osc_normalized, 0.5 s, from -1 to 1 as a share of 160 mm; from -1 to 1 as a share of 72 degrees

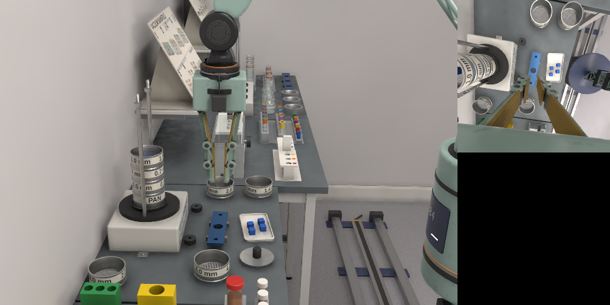R 660 -24 177, 1 0 -100, -100 -2 -1, 21. Camera 595 1161 703, 3 -93 -37, -100 -4 0

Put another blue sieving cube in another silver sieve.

[-0.399, 0.037, -0.520, 0.005, -0.002, 0.037, 0.76]
